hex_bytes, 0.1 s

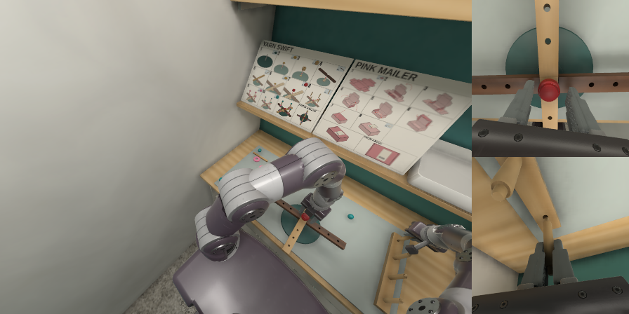R 735 715 189, 35 90 27, -60 -1 80, 13. L 320 705 270, 0 100 0, 61 0 -79, 48. Base. Camera 813, 0 75 66, 100 0 0

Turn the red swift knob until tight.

82C8B377B8048037EFFFF82378C7CD8007ED70A7C0800800800
